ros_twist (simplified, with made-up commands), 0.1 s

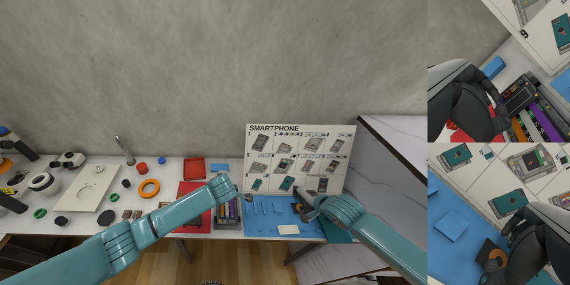R 422 -318 24, 0 0 -100, 100 1 0, 28, tips 16 17 107, 16 77 108, 6 44 74. L 466 -26 49, 0 1 -100, -100 0 0, 0, tips 18 -36 107, 19 -58 108, 6 -44 74. Base. Camera 130 2 646, 72 2 -70, 3 -100 0

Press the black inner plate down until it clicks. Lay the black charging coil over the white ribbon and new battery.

right_twist: {linear: {x: -0.017, y: -0.063, z: -0.022}, angular: {x: 0.00, y: 0.00, z: 0.00}}
right_gripper: {position: 0.028}
right_thumb: {thumb_x: 0.000, thumb_y: 0.000, thumb_z: 0.000}
right_index: {index_x: 0.000, index_y: 0.000, index_z: 0.000}
right_middle: {middle_x: 0.000, middle_y: 0.000, middle_z: 0.000}
left_twist: {linear: {x: 0.004, y: -0.029, z: -0.064}, angular: {x: 0.00, y: 0.00, z: 0.00}}
left_gripper: {position: 0.001}
left_thumb: {thumb_x: 0.000, thumb_y: 0.000, thumb_z: 0.000}
left_index: {index_x: 0.000, index_y: 0.000, index_z: 0.000}
left_middle: {middle_x: 0.000, middle_y: 0.000, middle_z: 0.000}
cmd_vel: {linear: {x: 0.000, y: 0.000}, angular: {z: 0.00}}
